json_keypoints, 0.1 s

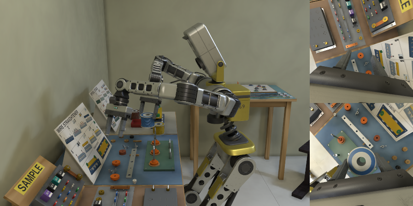R 401 -32 205, 27 32 -91, 78 -63 0, 75. L 578 272 239, 27 33 -91, 78 -63 0, 59. Base. Camera 555 1540 733, -12 -95 -28, -99 13 -2
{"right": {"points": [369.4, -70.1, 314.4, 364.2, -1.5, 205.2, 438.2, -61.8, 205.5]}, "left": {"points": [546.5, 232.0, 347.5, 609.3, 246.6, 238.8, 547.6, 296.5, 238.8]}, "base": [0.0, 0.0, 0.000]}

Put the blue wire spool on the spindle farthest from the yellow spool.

{"right": {"points": [367.4, -19.0, 317.1, 366.7, 46.8, 208.1, 432.4, -6.7, 208.4]}, "left": {"points": [546.2, 232.2, 347.7, 609.1, 246.6, 239.0, 547.4, 296.6, 238.9]}, "base": [-0.2, 0.1, 0.000]}
